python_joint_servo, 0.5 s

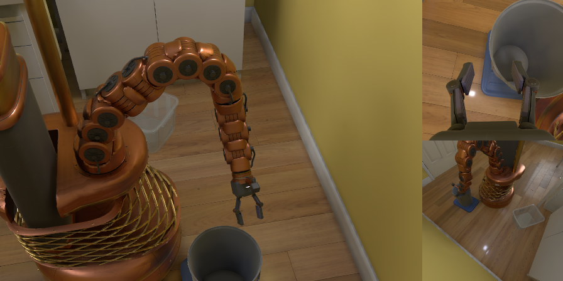R joints 7 17 -4 30 -86 11 -21, 496 -224 356, 7 -64 -77, -97 -23 10, 59. Torso joints 177. Camera 222 -1070 1674, 12 67 -73, 98 -18 -1
arm.servo_j([0.118, 0.295, -0.076, 0.529, -1.503, 0.199, -0.375])
arm.gripper.move(0.059)
torso.move(0.177)

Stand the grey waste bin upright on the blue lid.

arm.servo_j([0.084, 0.283, -0.047, 0.531, -1.467, 0.211, -0.436])
